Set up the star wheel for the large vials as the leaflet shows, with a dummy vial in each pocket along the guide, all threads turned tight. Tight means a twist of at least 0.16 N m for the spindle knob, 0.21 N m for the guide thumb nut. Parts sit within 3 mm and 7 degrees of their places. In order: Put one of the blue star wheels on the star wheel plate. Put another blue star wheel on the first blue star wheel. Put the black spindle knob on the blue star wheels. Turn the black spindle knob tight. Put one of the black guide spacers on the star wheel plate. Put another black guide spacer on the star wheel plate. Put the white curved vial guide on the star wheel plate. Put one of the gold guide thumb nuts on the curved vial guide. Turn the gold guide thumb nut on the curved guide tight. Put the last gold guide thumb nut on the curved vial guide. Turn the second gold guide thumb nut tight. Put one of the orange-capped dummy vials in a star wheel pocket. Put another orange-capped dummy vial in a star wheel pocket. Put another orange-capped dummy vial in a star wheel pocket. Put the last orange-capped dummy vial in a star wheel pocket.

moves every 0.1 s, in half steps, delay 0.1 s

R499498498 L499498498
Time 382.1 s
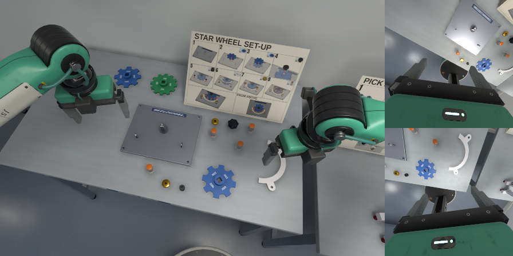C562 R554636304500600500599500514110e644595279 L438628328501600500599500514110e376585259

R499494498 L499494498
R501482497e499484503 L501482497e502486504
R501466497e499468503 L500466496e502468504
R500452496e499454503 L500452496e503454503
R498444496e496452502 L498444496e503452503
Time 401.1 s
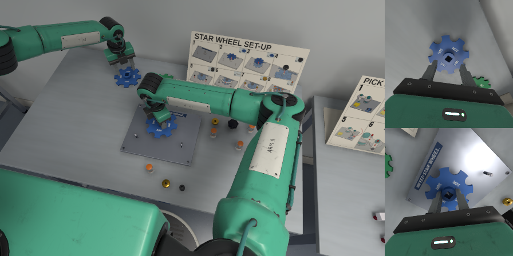C562 R463692361501600501554500416035e547619323 L420697430500600500588500547057e366606363

R500506494
R500500494
hold
R500498496
hold
hold
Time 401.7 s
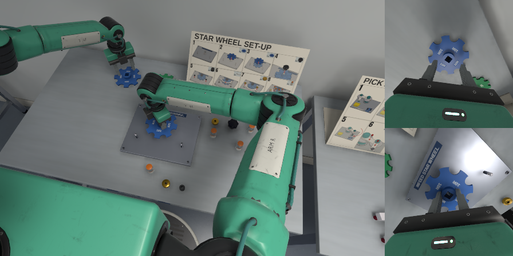C562 R463692360500600500554500416035e548619323 L420697430500600500588500547057e366606363

hold
hold
hold
R502500499
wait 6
R501498497
R501496497
hold
R501496497
R501500497
R501504497
R501508497
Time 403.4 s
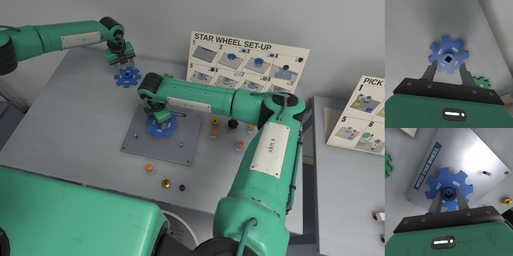C562 R464692360500600500554500416035e548619323 L420697430500600500588500547057e366606363

R501512497
hold
R501514497
hold
hold
R501508497
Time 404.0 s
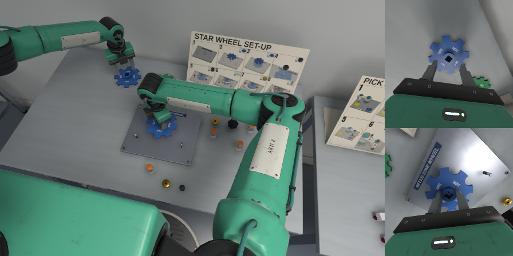C562 R464692360501600500554500416035e548619323 L420697430500600500588500547057e366606363

R502504499
R499504498
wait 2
R498504496
R500504494
hold
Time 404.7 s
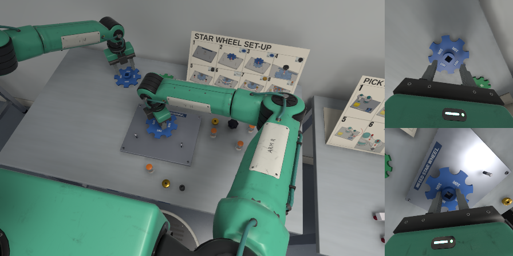C562 R464692360501600500554500416035e548619323 L421697430500600500588500547057e366606363

R502504495
R504504494
R505504496
R504504498
hold
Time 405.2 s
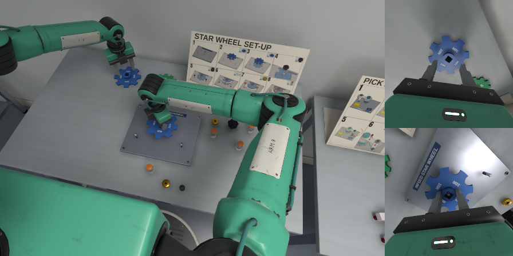C562 R464693360500600500554500416035e548619323 L420697430500600500588500547057e366606363

R498498501
R498496501
R496496502
R494496500
hold
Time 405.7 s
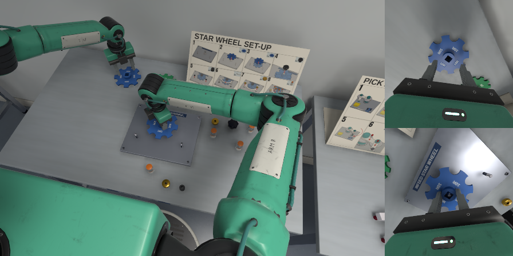C562 R464693360501600500554499416035e548619323 L421697430500600500588500547057e366606363

R493496499
R494496496
R495496493
hold
R498496494
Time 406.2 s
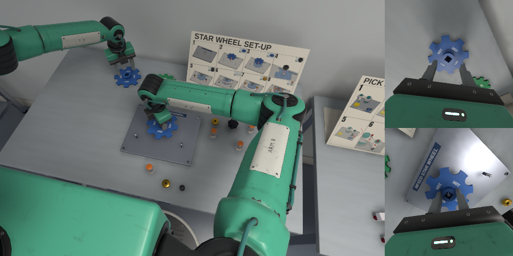C562 R464693360501600500554500416035e548619323 L421697430500600500588500547057e366606363

R500496496
R501498497
R502498499
R503498501
R500496504
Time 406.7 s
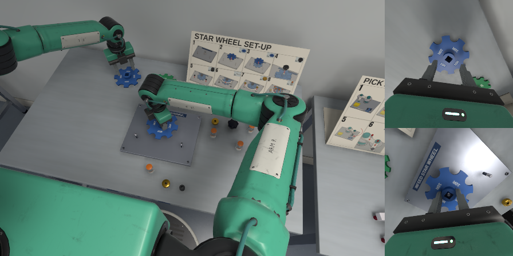C562 R464693360500600500554500416035e548619323 L420697430500600500588500547057e366606363

R497498503
R495498504
R496498502
R497498497
R497502497
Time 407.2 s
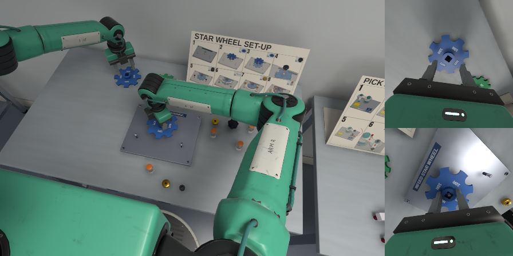C562 R464693360501600500554499416035e548619323 L421697430500600500588500547057e366606363

R497506497
hold
R497500497
hold
hold
R497516499 L494518500
